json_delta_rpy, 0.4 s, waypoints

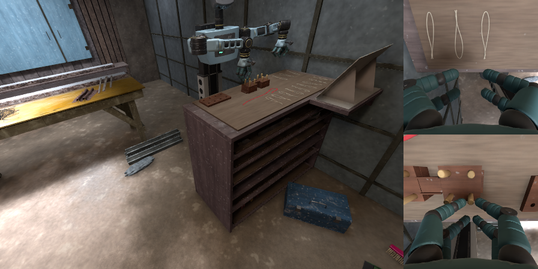R 386 -57 977, 0 0 -100, 1 -100 0, 14, tips 18 -15 130, 19 15 130, -19 11 130, -19 -9 131. L 344 358 1024, 0 0 -100, 0 -100 0, 34, tips 19 25 109, 19 -25 110, -19 -25 110, -19 25 110. Base. Camera 1301 -957 1403, -71 41 -57, 55 83 -8

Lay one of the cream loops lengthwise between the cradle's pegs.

{"right": {"position": {"x": 0.9, "y": -14.5, "z": 32.7}, "rotation": {"roll": 0.0, "pitch": 0.0, "yaw": -6.5}, "grip": 0.42, "thumb": {"thumb_x": 0.0, "thumb_y": -20.3, "thumb_z": 1.8}, "index": {"index_x": 0.0, "index_y": 20.9, "index_z": 1.0}, "middle": {"middle_x": 0.0, "middle_y": 24.5, "middle_z": 1.1}, "ring": {"ring_x": 0.0, "ring_y": -26.5, "ring_z": 1.1}}, "left": {"position": {"x": -0.4, "y": 0.0, "z": 0.1}, "grip": 0.31, "thumb": {"thumb_x": 0.0, "thumb_y": 0.0, "thumb_z": 0.1}, "index": {"index_x": 0.0, "index_y": -0.3, "index_z": 0.1}, "middle": {"middle_x": 0.0, "middle_y": -0.3, "middle_z": 0.1}, "ring": {"ring_x": 0.0, "ring_y": 0.3, "ring_z": 0.1}}, "base": {"forward": -0.2, "left": 0.0, "turn_left": 0.0}}
